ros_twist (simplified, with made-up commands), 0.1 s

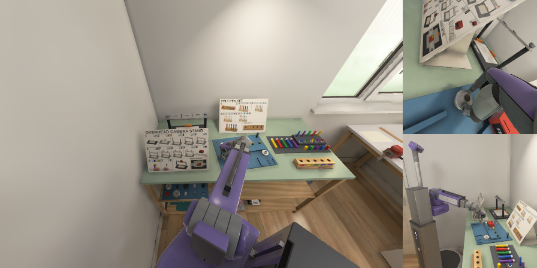R 296 -466 869, 0 0 -100, 100 1 0, 6, tips 15 29 121, 15 66 123, 7 33 77, -8 29 70, -16 30 60. Base. Head -49 44. Camera 9 107 1667, 48 -54 -69, -75 -66 0

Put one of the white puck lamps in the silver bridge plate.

twist: {linear: {x: 0.003, y: 0.001, z: 0.047}, angular: {x: 0.00, y: 0.00, z: 0.00}}
gripper: {position: 0.000}
thumb: {thumb_x: 0.000, thumb_y: 0.000, thumb_z: 0.000}
index: {index_x: 0.000, index_y: 0.000, index_z: 0.000}
middle: {middle_x: 0.003, middle_y: -0.003, middle_z: -0.013}
ring: {ring_x: 0.001, ring_y: -0.003, ring_z: -0.012}
little: {little_x: -0.008, little_y: -0.001, little_z: -0.014}
cmd_vel: {linear: {x: 0.000, y: 0.000}, angular: {z: 0.00}}
head: {pan: 0.00, tilt: 0.00}
